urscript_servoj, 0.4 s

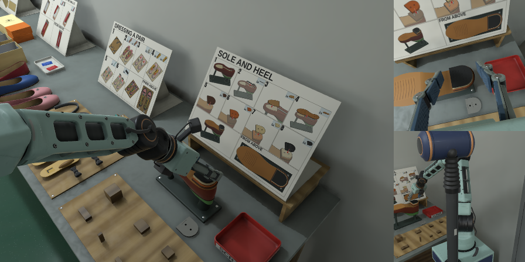R joints 35 22 47 114 -58 18 -133, 629 52 205, 64 6 -77, 12 -99 3, 74. Torso joints 305. Base. Camera 301 -372 797, 44 61 -66, 81 -59 -1
servoj([0.6103, 0.3770, 0.8287, 1.9836, -1.0047, 0.3226, -2.3159])
rq_move(117)
set_torso([0.305])
set_base([0.000, 0.000, 0.0000])

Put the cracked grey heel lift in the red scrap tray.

servoj([0.9186, 0.1982, 1.0550, 2.2065, -0.7771, 0.1920, -2.4913])
